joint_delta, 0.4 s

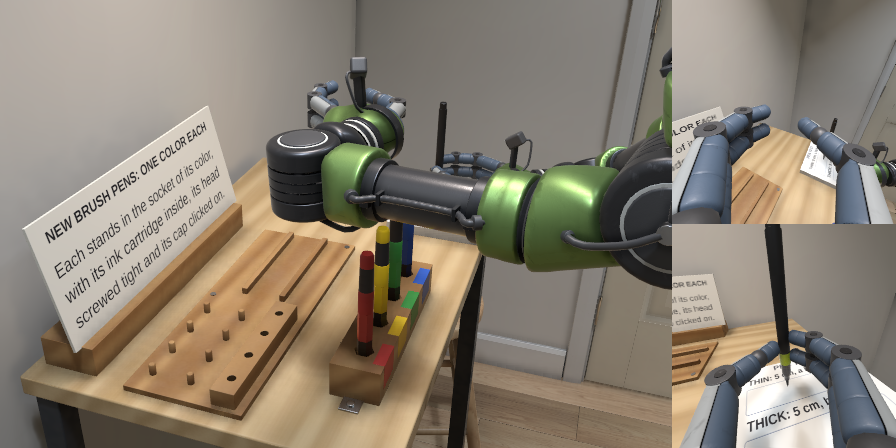R joints 58 -16 66 94 -84 -41, 404 -349 79, 97 -26 -2, -26 -97 1, 7, tips 0 -12 145, 12 12 146, -12 12 146. L joints -13 0 86 90 -92 -4, 478 -98 270, 42 -91 0, -91 -42 0, 30, tips 0 24 145, 12 -23 147, -12 -23 147. Torso joints 822. Base. Camera 193 777 585, 29 -83 -47, -94 -33 1

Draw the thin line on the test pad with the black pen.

R499504493501501497493t500515494i500487495m500487494 L500500499500500500499t500500500i500500500m500500500 B500500500
